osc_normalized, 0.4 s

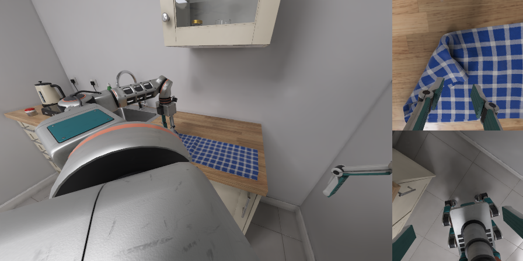R 416 44 1132, 0 0 -100, 0 -100 0, 144. L 216 764 989, 1 3 -100, 47 -88 -3, 51. Camera 87 82 1393, 35 78 -51, 91 -41 0

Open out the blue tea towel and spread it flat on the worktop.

[0.000, 0.000, 0.000, 0.000, 0.000, 0.000, -1.00, 0.078, -0.008, -0.073, -0.031, 0.004, -0.179, 0.30]
